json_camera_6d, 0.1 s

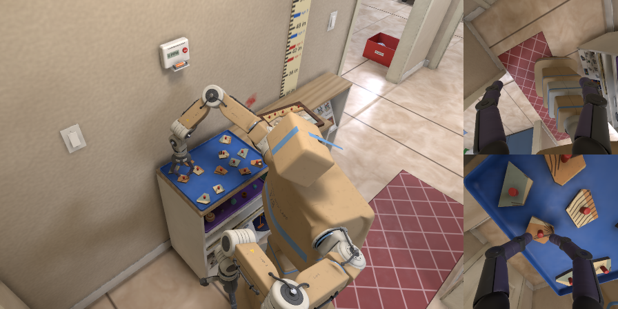R -239 96 1664, -1 71 71, 99 -11 13, 28, tips 0 -22 146, 0 22 146. L -14 456 1109, -2 71 70, -31 -67 67, 126, tips 0 75 146, 0 -74 147. Base. Camera 1286, 1 -71 -70
{"right": {"position": [-0.239, 0.096, 1.664], "rotation": [-0.168, -0.698, 0.696, 0.986, -0.112, 0.125], "gripper": 0.028, "thumb": [0.000, -0.022, 0.146], "index": [0.000, 0.022, 0.146]}, "left": {"position": [-0.014, 0.456, 1.109], "rotation": [-0.950, 0.207, -0.236, -0.313, -0.672, 0.671], "gripper": 0.126, "thumb": [0.000, 0.075, 0.146], "index": [0.000, -0.074, 0.147]}, "base": [0.000, 0.000, 0.000]}

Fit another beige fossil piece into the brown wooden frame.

{"right": {"position": [-0.240, 0.105, 1.671], "rotation": [-0.168, -0.698, 0.696, 0.986, -0.111, 0.126], "gripper": 0.021, "thumb": [0.000, -0.019, 0.146], "index": [0.000, 0.018, 0.146]}, "left": {"position": [-0.014, 0.456, 1.110], "rotation": [-0.950, 0.206, -0.236, -0.313, -0.671, 0.672], "gripper": 0.126, "thumb": [0.000, 0.075, 0.146], "index": [0.000, -0.074, 0.147]}, "base": [0.000, 0.000, 0.000]}
